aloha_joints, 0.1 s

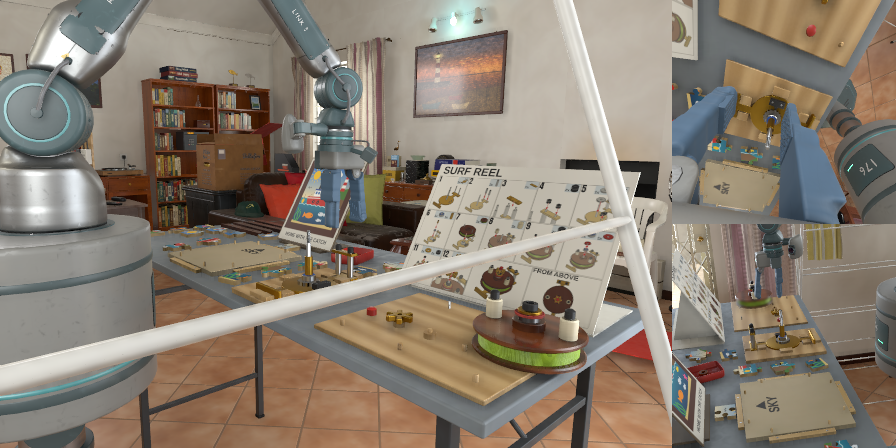R joints 15 28 115 0 38 -113, 491 -124 963, -2 1 -100, -99 -13 2, 57. Torso joints 226. Base. Camera -56 -884 1111, 58 80 -16, 81 -59 1
[0.266, 0.493, 2.015, 0.006, 0.655, -1.971, 0.63, 0.226, 0.000, 0.000, 0.000]

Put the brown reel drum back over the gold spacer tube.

[0.363, 0.554, 1.926, -0.016, 0.689, -2.085, 0.63, 0.226, 0.000, 0.000, 0.000]
